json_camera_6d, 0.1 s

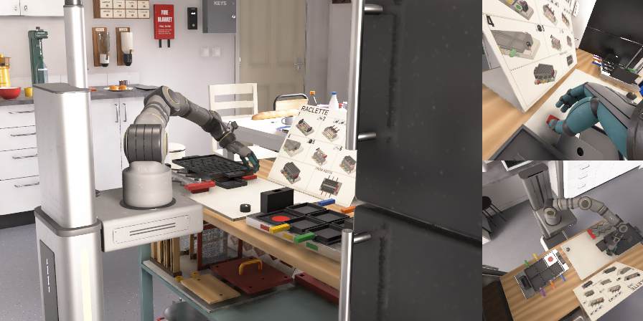R 38 26 2135, 36 80 48, 62 17 -76, 24, tips 13 21 104, 20 58 105, 5 58 105. Base. Camera 1409, 0 -98 -22
{"arm": {"position": [0.038, 0.026, 2.135], "rotation": [0.693, -0.575, 0.435, 0.622, 0.171, -0.764], "gripper": 0.024, "thumb": [0.013, 0.021, 0.104], "index": [0.020, 0.058, 0.105], "middle": [0.005, 0.058, 0.105]}, "base": [0.000, 0.000, 0.000]}

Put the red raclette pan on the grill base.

{"arm": {"position": [0.038, 0.031, 2.136], "rotation": [0.697, -0.574, 0.430, 0.616, 0.172, -0.769], "gripper": 0.024, "thumb": [0.013, 0.021, 0.104], "index": [0.020, 0.058, 0.105], "middle": [0.005, 0.058, 0.105]}, "base": [0.000, 0.000, 0.000]}
